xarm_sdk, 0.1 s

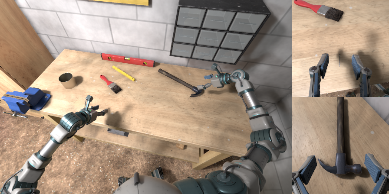R 580 -494 977, 55 47 -69, 64 -76 0, 96. L 536 148 948, 60 -43 -67, -58 -81 -1, 50. Base. Head -13 54. Camera 86 -19 1640, 56 -13 -82, -22 -98 0
right.set_servo_cartesian([579.6, -494.2, 976.5, -179.7, -46.4, 39.9])
right.set_gripper_position(850)
left.set_servo_cartesian([536.0, 147.5, 948.4, -179.4, -47.8, -35.9])
left.set_gripper_position(445)
base.move(0.0, 0.0, 0.0)
head.move(-12.7, 54.4)

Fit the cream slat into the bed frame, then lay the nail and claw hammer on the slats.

right.set_servo_cartesian([580.3, -495.8, 965.9, -179.9, -46.1, 39.6])
left.set_servo_cartesian([535.9, 148.8, 947.5, -179.5, -47.7, -35.9])
base.move(0.0, 0.1, 0.0)
head.move(-12.6, 54.4)
